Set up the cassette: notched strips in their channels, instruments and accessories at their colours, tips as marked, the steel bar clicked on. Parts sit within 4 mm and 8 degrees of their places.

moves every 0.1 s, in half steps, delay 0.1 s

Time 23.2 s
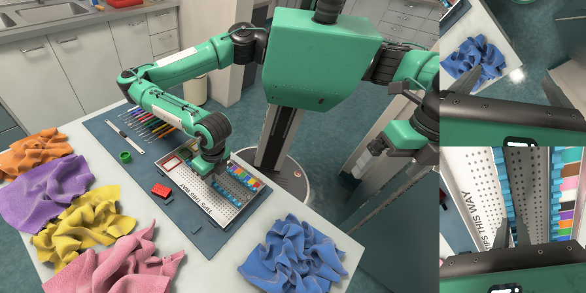C547 R503646343500600500569500573021e439603409 L594591314500600501600500504110e683552332

hold
hold
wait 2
R500476502
R497456505
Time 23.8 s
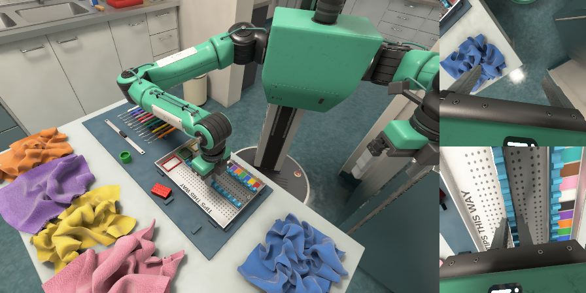C547 R503646343500600500569500573018e439603409 L594591314500600501600500504110e683553332

R482458520500508500500
R462474536500518500492
R455486541500528500500e476482554
R459494539500536500500e478482553
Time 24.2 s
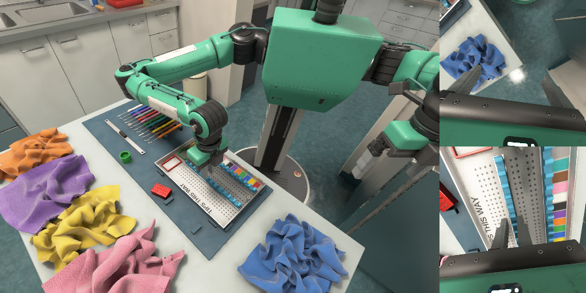C547 R499639347500600500573500568009e436599413 L594591314500600501600500504110e683553332

R460498536500540500500
R460500536500538500500
R460498536500538500500
R461498538500540500500
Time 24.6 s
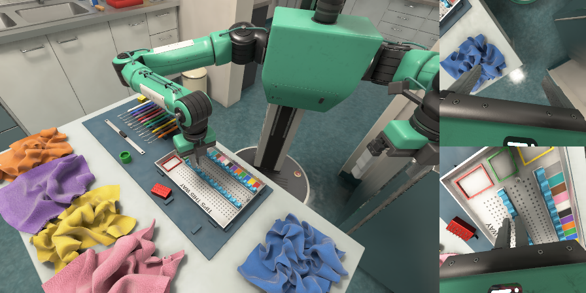C547 R490638355500600500589500546009e431596426 L594591314500600501600500504110e683552332

R461498538500540502500
R460498536500538502500
R462498536500538500500
R460498536500540500500
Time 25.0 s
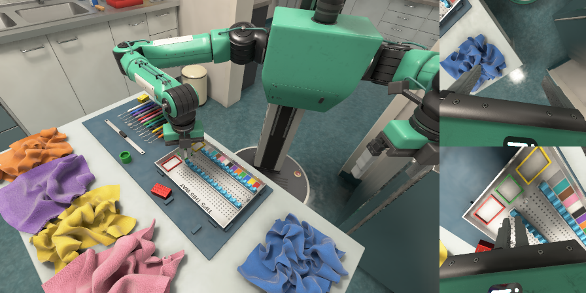C547 R481638362500600500598500519009e429593438 L594591314500600501600500504110e683552332

R460498536500540500500
R460498536500538500500
R460498536500538500500
R462498536500538500500
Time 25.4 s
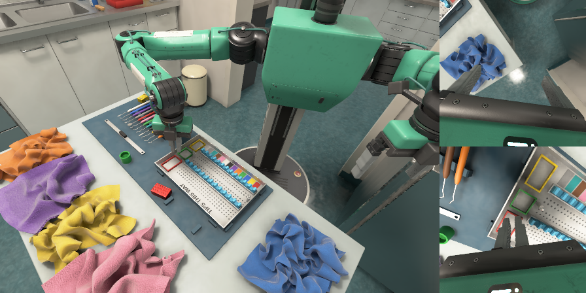C547 R472638370500600500599500490009e427588451 L594591314500600501600500504110e683552332

R463498538500540500500
R463498538500540500500
R460496536500538500500
R460498536500538500500
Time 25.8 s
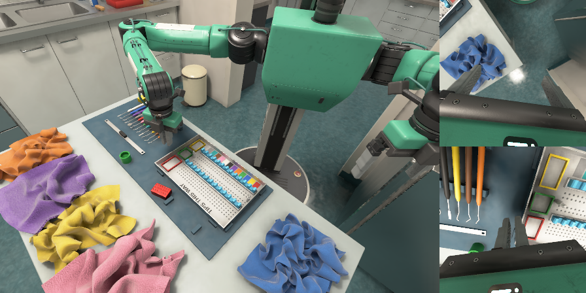C547 R463638377500600500592500462009e428583463 L593591314500600501600500504110e683552332

R460500536500538500500
R464504536500536500500
R469512529500528500500
R478518521500518502500
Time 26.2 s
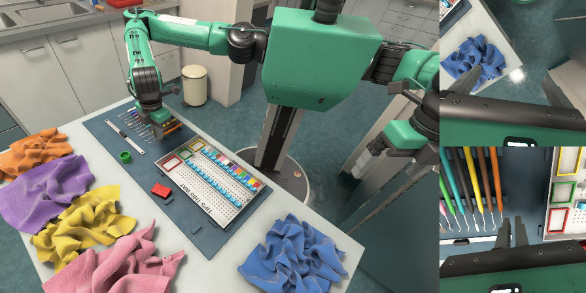C547 R455639385500600500578500438009e430577474 L593591314500600501600500504110e683552332

R490514512
R499504504500502500500
hold
hold
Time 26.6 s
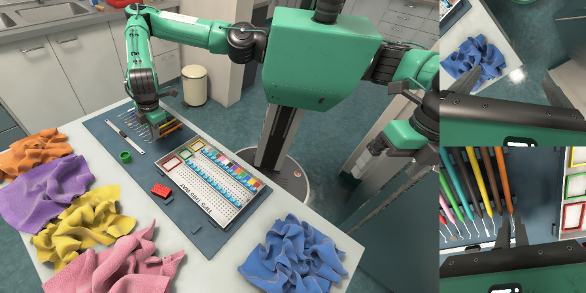C547 R452642387500600500573500432009e431575477 L593591314500600501600500504110e683553332

R500504502500500500500
R500510500
R500518500
R502524502
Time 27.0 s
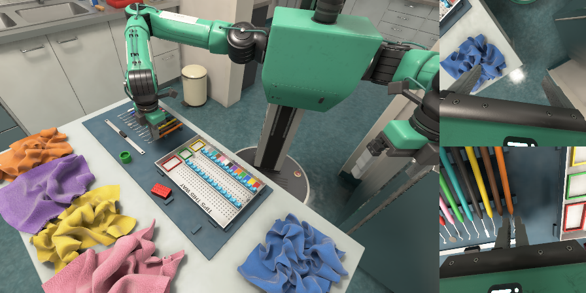C547 R451643387500600500573500432009e431575477 L594591314500600501600500504110e683553332

R502520502
R502512502
R502504502
R502500502
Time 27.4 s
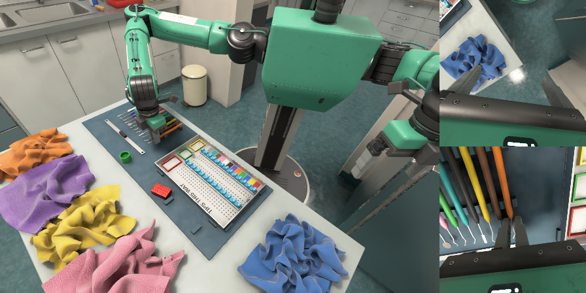C547 R451647387500600500573500432009e431575476 L593591314500600501600500504110e683553332

hold
R502498502500500500497
hold
hold
hold
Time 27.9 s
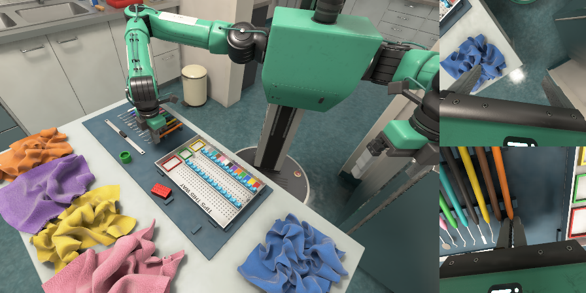C547 R451648387500600500573500432005e431575476 L593591314500600501600500504110e683552332

hold
R500498502500500500497
hold
R502494502
R502488502500500500506
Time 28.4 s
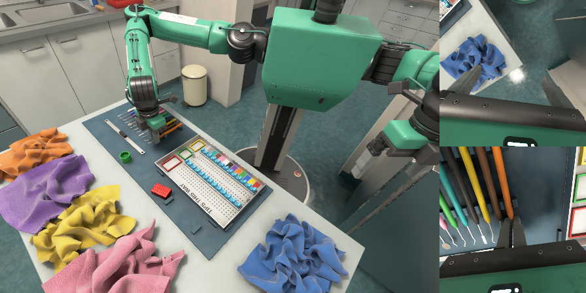C547 R451648387500600500573500432004e431575476 L594591314500600501600500504110e683552332

R502482502
R502476502
R502470502
R502466502
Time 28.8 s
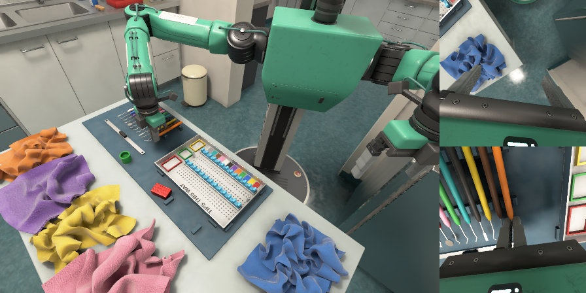C547 R451645387501600500573500432004e431575477 L593591314500600501600499504110e683553332

R502468502
R502474502
R502484502
hold
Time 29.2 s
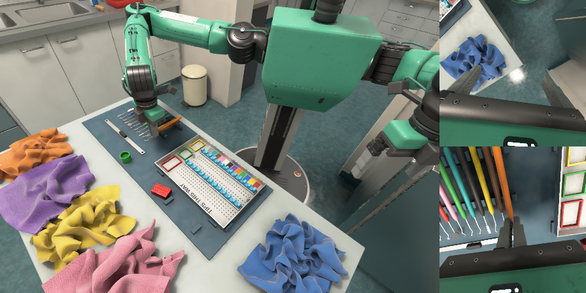C547 R451639387501600500573500432004e431574478 L594591314500600501600500504110e683553332

hold
hold
R514498487
R531498469
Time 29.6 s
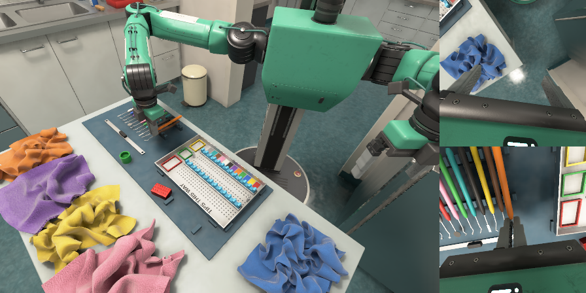C547 R451638387501600501573500431004e431574478 L593591314500600501600500504110e683553332

R549498448
R564498432
R571496425
R574496422e493550383
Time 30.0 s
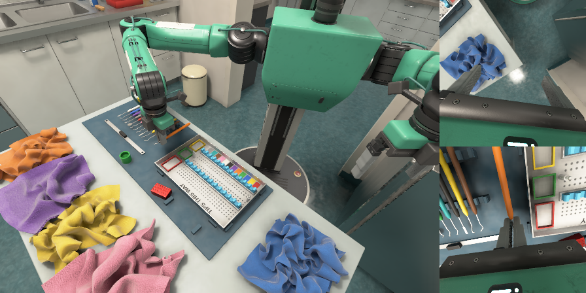C547 R462638375501600501573500432004e428582464 L593591314501600501600499504110e683553332

R575498424
R574496422
R574498422
R574498422
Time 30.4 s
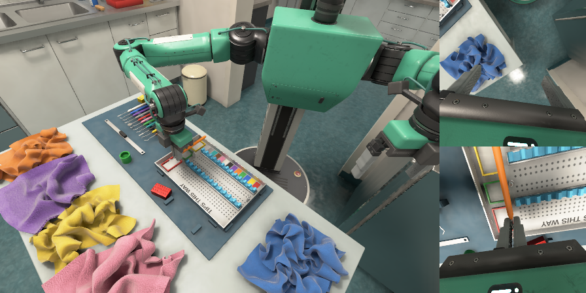C547 R477638358500600501573500431004e428592440 L593591314501600501600499504110e683552332

R572498423498500502500
R573498425e538522391
R573498425e542514394
R568502430
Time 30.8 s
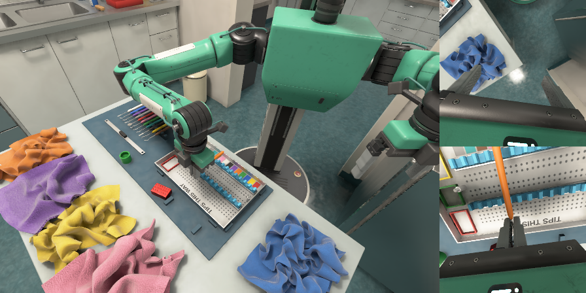C547 R493638341499600501573501431004e435599416 L594591314501600501600499504110e683552332

R551510447
R531516469
R514512489
hold
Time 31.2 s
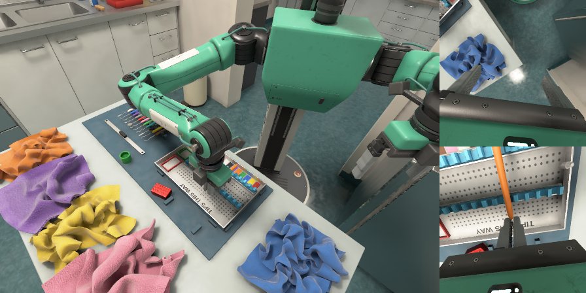C547 R502641331499600500573501431004e442601401 L594591314500600501600500504110e683553332

hold
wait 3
R500498502
R498498502
hold
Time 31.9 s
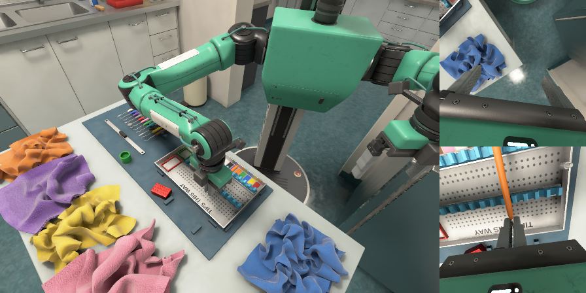C547 R502641331499600500573500431004e443602401 L594591314500600501600500504110e683553332

hold
hold
R500504500
R500510500
R502518502
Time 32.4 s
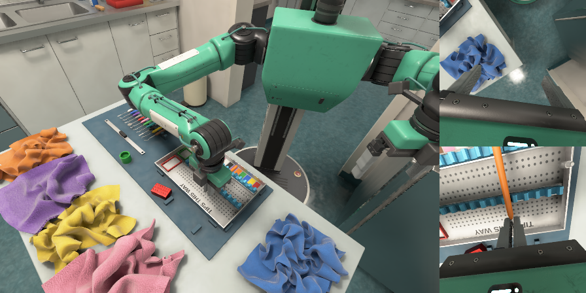C547 R502641331499600500573500431004e442602401 L594591314500600501600500504110e683553332

R502524502
R500520502
R500512502
R500506502
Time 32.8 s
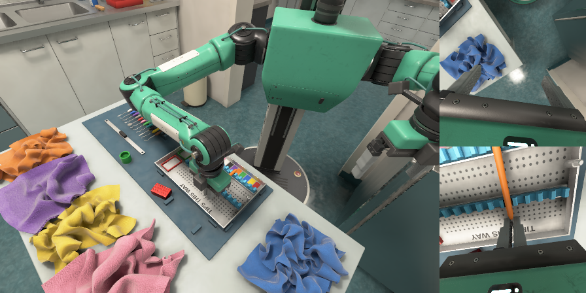C547 R502646331500600500573500431004e443604402 L594591314500600501600500504110e683553332

R502502502500500500510
R502498502500500500505
hold
hold
